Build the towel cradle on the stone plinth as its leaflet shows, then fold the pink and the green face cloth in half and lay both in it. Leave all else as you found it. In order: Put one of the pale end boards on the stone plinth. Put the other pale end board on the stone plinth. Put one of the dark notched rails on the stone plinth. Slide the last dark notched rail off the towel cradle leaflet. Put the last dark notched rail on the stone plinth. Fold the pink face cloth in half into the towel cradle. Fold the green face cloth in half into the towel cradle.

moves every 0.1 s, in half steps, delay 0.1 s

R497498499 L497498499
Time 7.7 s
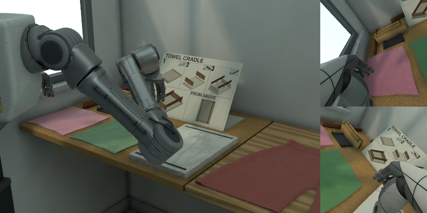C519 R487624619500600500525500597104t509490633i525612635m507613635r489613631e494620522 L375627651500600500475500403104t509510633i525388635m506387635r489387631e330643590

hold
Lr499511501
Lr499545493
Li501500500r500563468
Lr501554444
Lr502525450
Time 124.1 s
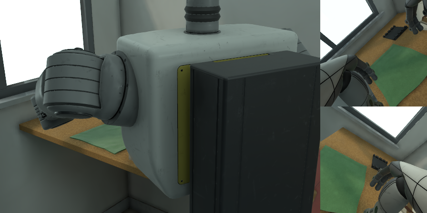C519 R484625647500600500440500580051t513517634i526584635m507584635r489544571e553597564 L452625606500600500560500420050t513482634i525416636m507416636r489456572e419586510

B543522500
B537519500
B531516500
B524512500
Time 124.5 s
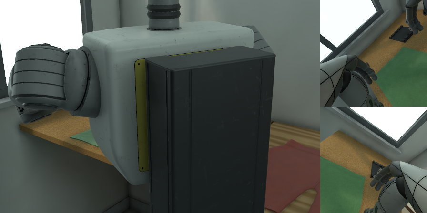C519 R468625659500600500440500580051t513517634i526584635m507584635r489544571e538598574 L436625618500600500560500420050t513482634i525416636m507416636r489456572e405586521

B515508500
hold
hold
hold
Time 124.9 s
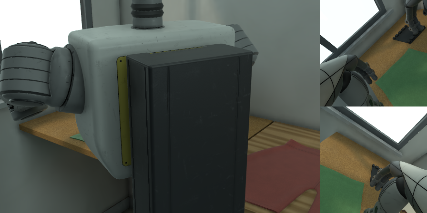C519 R464625662500600500440500580051t513517634i526584635m507584635r489544571e535598577 L431625621500600500560500420050t513482634i525416636m507416636r489456572e401586523

hold
hold
hold
hold
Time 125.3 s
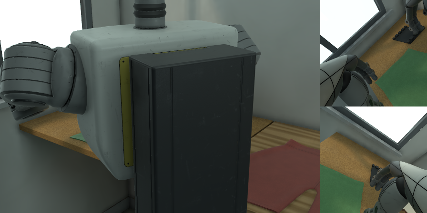C519 R464625662500600500440500580051t513517634i526584635m507584635r489544571e534597577 L432625621500600500560500420050t513482634i525416636m507416636r489456572e401586523

hold
hold
hold
R499502498 L499502498
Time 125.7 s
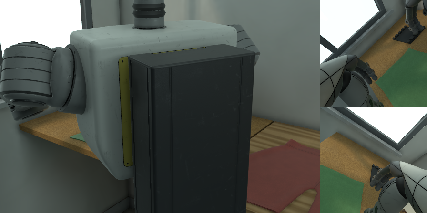C519 R464625662500600500440500580051t513517634i526584635m507584635r489544571e535597577 L432625621500600500560500420050t513482634i525416636m507416636r489456572e401586523

R497524499 L500524500
R498550501 L500552500
R499580504503502501500 L501580504503502501500
R500598506 L500598506
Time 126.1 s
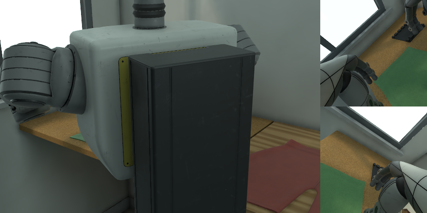C519 R464632662500600500440500580051t513517634i526584635m507584635r489544571e534600575 L432632621500600500560500420051t513482634i525416636m507416636r489456572e404590522

R498606507503502501500 L500604506503502501500e531534493
R500600506 L501600504503502501500e534530494
R499578503503502501500 L501580502503502501500
R500554500 L500556500
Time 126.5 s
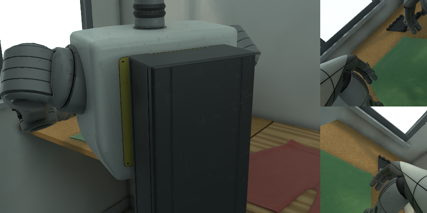C519 R464654665500600501441499581051t513517634i526585635m507584635r489544571e530605571 L432653623499600501559501419051t513482634i525416636m507416636r489456572e410596521

R499538498 L499538498
R499528496 L501528497
R499514496 L499516496
hold
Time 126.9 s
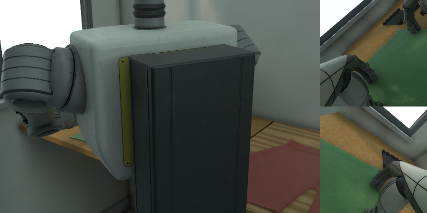C519 R464661665499600502441498581051t513517634i526584635m507584635r489544571e528606570 L432661624499600501559502419051t513483634i525416636m507416635r489456572e413599520

hold
hold
Rt501505500i500497500m500497500 Lt501494500i500504500m500504500
Rt501507500i500495500m500495500 Lt501493500i500505500m500505500
Li500505500m500505500
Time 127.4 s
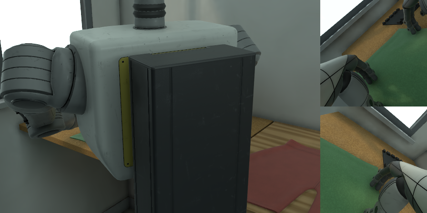C519 R464661665499600502441498581049t513518634i526583635m507583635r489544571e528606570 L432661624499600501559502419048t513482635i526418636m507418636r489456572e413599520

Ri500495500m500495500 Lt500498500i500506500m500506500
Rt500501499i500495500m500495500 Li500506500m500506500
Rm500495500 Li500506500m500506500
Ri500495500m500495500 Li500507499m500506499
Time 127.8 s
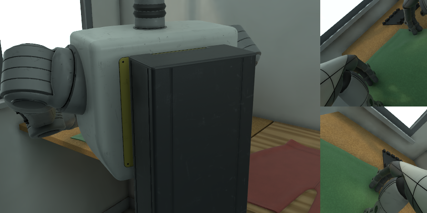C519 R464661665499600502441498581045t513517634i526577635m507579635r489544571e528606570 L432661624499600501559502419042t513482635i526424636m507423636r489456572e413599520

Rt500501500i500495500m500495500 Lt500498499i500507499m500507499
Ri500495500m500494500 Li500506499
Ri500494500m500494500 Li500505500m500505500
Ri500494500m500494500 Li500504500m500505500
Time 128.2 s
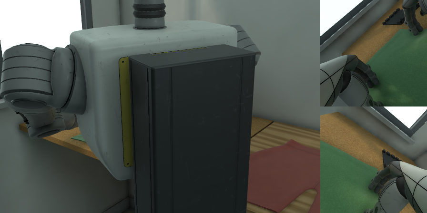C519 R464661665499600502441498581041t513516634i526573636m507575636r489544571e528606570 L432661624499600501559502419036t513482634i526430635m507428635r489456572e413599520

Ri500494500m500493499 Li500505500m500505500
Ri500493499m500493499 Li500506500m500506500
Ri499493499m500493499 Li500506500m500506499
Ri499493500m500494500 Li499506499m500507499
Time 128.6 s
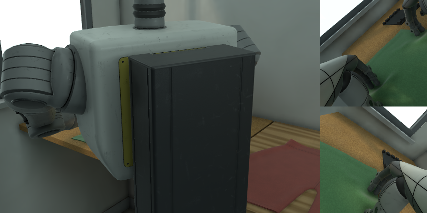C519 R464661665499600502441498581035t513516634i526566636m507568636r489544571e528606570 L432661624499600501559502419032t513482634i526434636m507432636r489456572e413599520

Rm500494500 Li499507499m500507499
Ri500494500m500494500 Li499507499m500506499
Ri500492499m500493499 Lm500506500
Ri500491499m500493499 Li500506500m500506500
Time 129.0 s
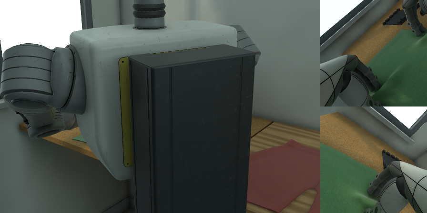C519 R464661665499600502441498581030t513517634i526561636m507564636r489544571e528606570 L432661624499600501559502419026t513481634i526440636m507439636r489456572e413599520

Ri500492499m499493499 Li500506500m499506500
Ri499492498m499493499 Li500507499m499502499
Rm500494499 Lt501493500i499504499m499504498
Rm500494500 Lt501487499i498505498m500507497r500500498
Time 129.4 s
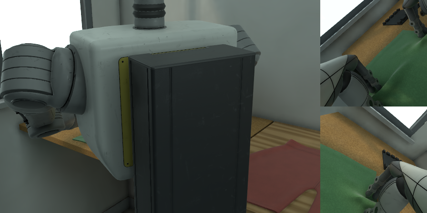C519 R464661665499600502441498581022t513517634i526553635m507557636r489544571e528606570 L432661624499600502559502419021t514480634i526446636m507441636r489456572e413599520

Rm500494500 Lt502482497i498506497m500509496r500500497
Rt501509499m499498498 Lt502481496i498508497m499510496r500500497
Rt502516498i499497499m499495496r500500498 Lt501486497i499507498r500500497
Rt502521497i498494498m499492495r500500497 Lt501488498r500500497
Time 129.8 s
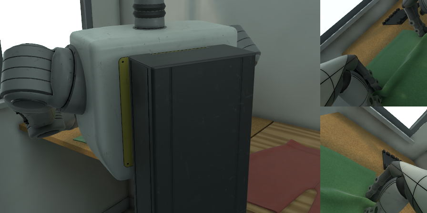C519 R464661665499600502441498581014t514523634i525551635m507554635r489544571e528606570 L432662624499600501559502419004t515469633i525450634m506449633r489456568e413599520

Rt502518497i498494498r500500497 Lt501487497i498506497m500506498r500500497
Rt501514497i498493497m500494498r500500497 Lt501486497m500507498r500499497
Rt501513497m499494498r500500497 Lt501485497r500499497
Rt501514497m499493498r500500497 Lt501484496m499507497r500499497
